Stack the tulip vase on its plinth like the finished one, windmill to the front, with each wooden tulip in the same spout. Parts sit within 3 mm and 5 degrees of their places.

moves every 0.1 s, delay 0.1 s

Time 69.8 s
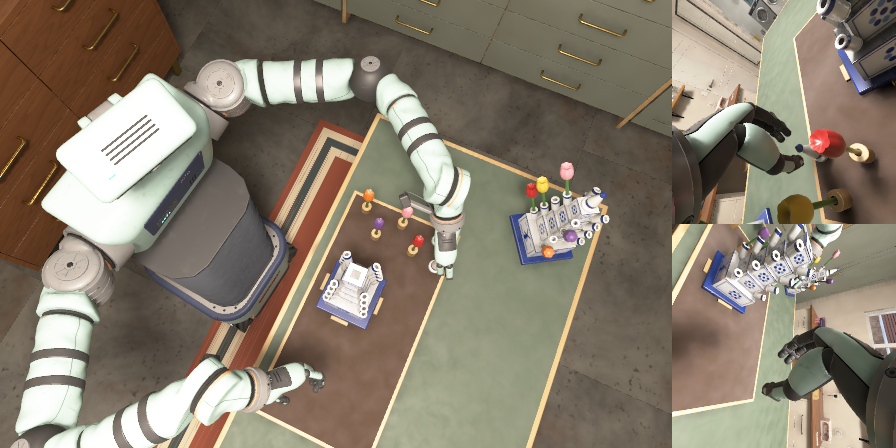C574 R482725240520591464587500549041t512512605i518566606m503566605e390701216 L553753305515599501493500600031t513483604i517439605m504439605e518722391

L502523500
L502519500
L501514499
L501508499
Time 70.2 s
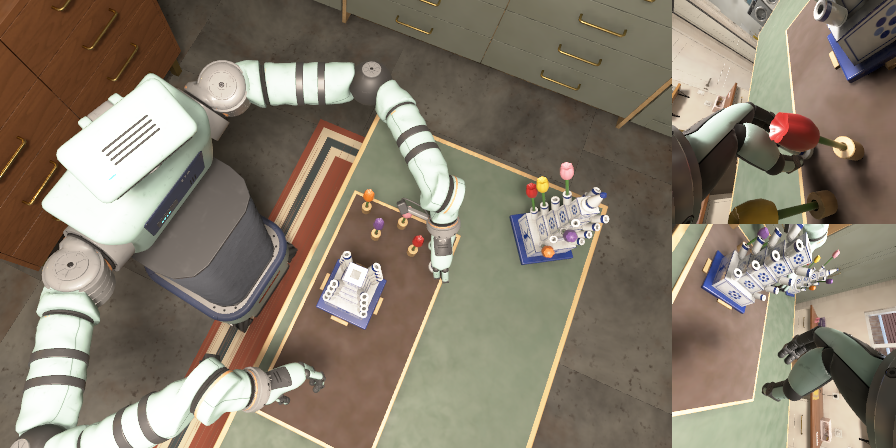C574 R482724240520591464587500549041t512512605i518566606m503566605e390701216 L553762305515599501493500600031t513483604i517439605m504439605e518726392

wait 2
L502501499
Lt500497500i500502500m500502500
Lt500491500i500508500m500508500
Lt500498500i500502500m500501500
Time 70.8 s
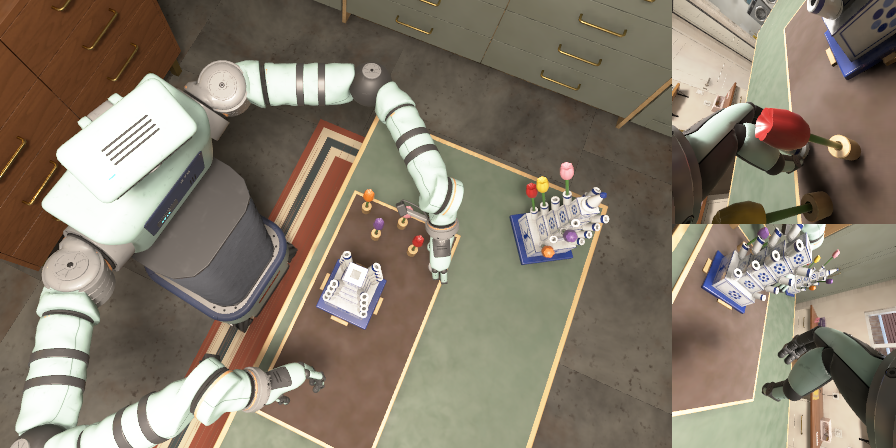C574 R482724240520591464587500549041t512512605i518566606m503566605e390701216 L553763305515599501493500600029t513481604i517440605m504440605e518726392

Lt500494499i500503500m500501500
Lt500497500i500503500m500503500
Li500505500
Lt500502500i500503500m500505500
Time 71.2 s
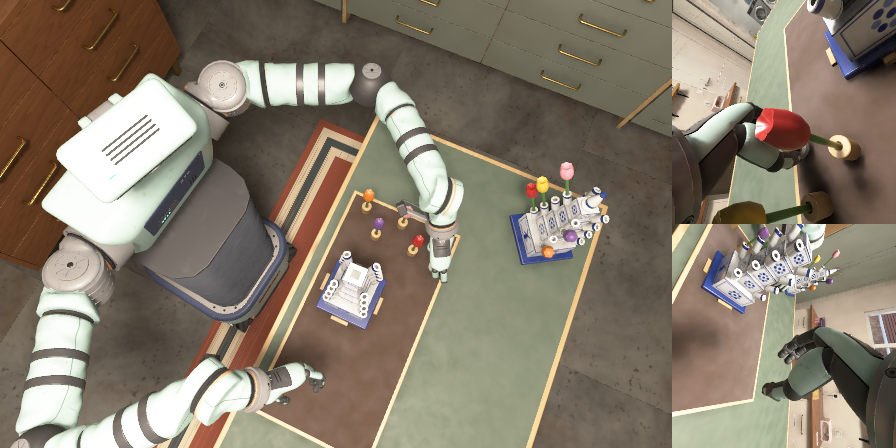C574 R482724240520591464587500549041t512512605i518566606m503566605e390701216 L553763305515599501493500600019t513476604i517445605m504444605e518726392

Lt500499500i500501500m499500500
Lt501494499i500503499m500500499
Lt501489497i500505498m500501499
L502500499t501488497i500507498m501502499
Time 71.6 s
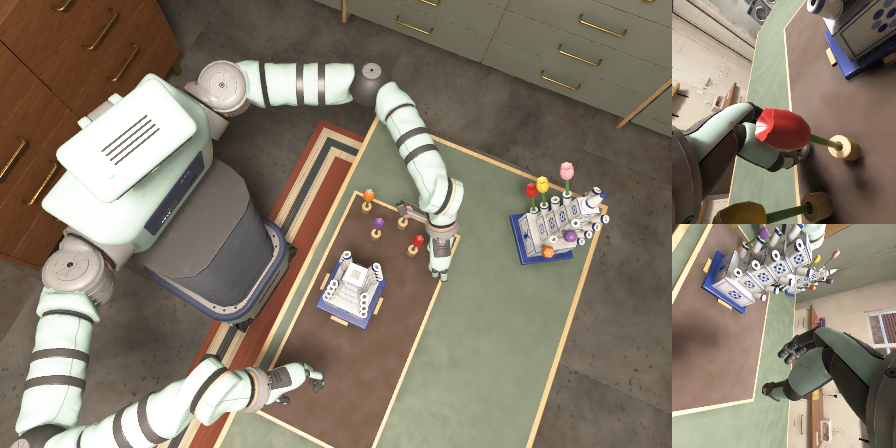C574 R482724240520591464587500549041t512512605i518566606m503566605e390701216 L553763305515599501493500600018t513476605i518446606m503446605e518726392

L502494499t501490497
L501485499i499508498m500503500
L500475499m500503499
L499468498
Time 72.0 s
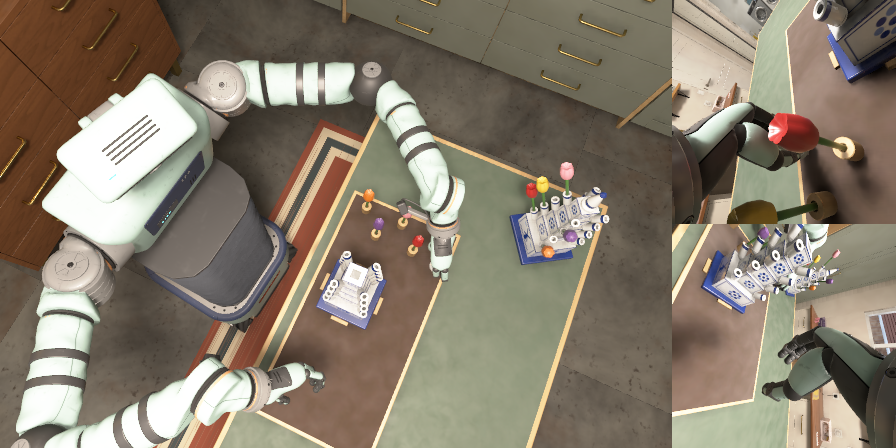C574 R482725240520591464587500549041t512512605i518566606m503566605e390701216 L553758305515599501493500600016t513474604i518446605m504446605e518723391

L496461497501499500500
L491455495501497500500
L486453494500497500500
L482453493500496500500
